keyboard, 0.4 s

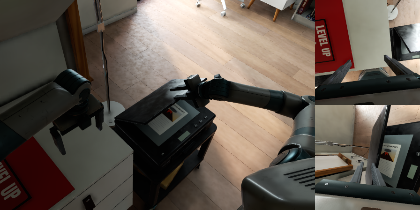R 147 843 790, -52 68 52, 48 73 -48, 30. L -190 724 458, -8 99 7, 71 0 70, 128. Camera 1606, 6 76 65, 100 -8 0

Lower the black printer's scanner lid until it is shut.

R> d28 f76 s28 i3 j3
